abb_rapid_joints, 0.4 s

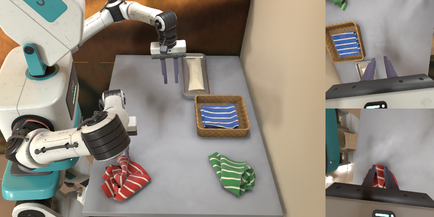R joints 127 27 -118 134 -71 63 6, 283 -97 36, 0 -1 -100, 100 -4 0, 31. L joints 107 36 -88 92 -79 98 -39, 495 168 151, 9 -1 -100, -99 11 -9, 31. Torso joints 301. Base. Camera 357 -829 938, 8 72 -68, 99 -10 0
T_ROB_R: MoveAbsJ [126.7,26.6,-117.6,133.7,-70.6,62.6,6.3], vmax, fine, tool0;
T_ROB_R: g_MoveTo 31.1;
T_ROB_L: MoveAbsJ [107.2,36.1,-87.9,92.1,-79.4,98.5,-39.3], vmax, fine, tool0;
T_ROB_L: g_MoveTo 31.2;
Set_torso [301.1];
Set_base [0.0,0.0,0.0];

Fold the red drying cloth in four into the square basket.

T_ROB_R: MoveAbsJ [124.5,25.7,-119.8,134.3,-74.7,60.5,8.3], vmax, fine, tool0;
Set_base [-0.1,0.0,0.0];
